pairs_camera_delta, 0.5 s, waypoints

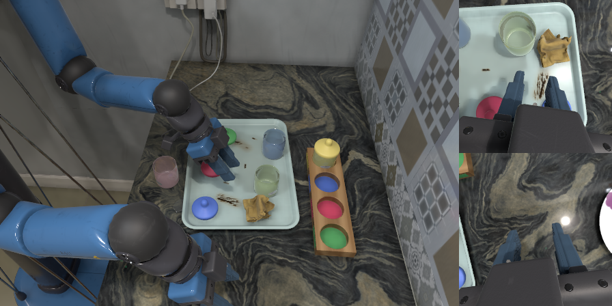R -3 234 597, 51 59 63, -8 75 -65, 45. L 1 38 832, 52 66 54, -28 73 -63, 32. Base. Camera 752, -1 -66 -75

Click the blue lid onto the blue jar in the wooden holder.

R: position x=+0 y=+0 z=+0 | L: position x=-89 y=+38 z=-13 rotation rx=-0.8 ry=+2.0 rz=-0.1 | base forward=+0 left=+0 turn_left=+0.0
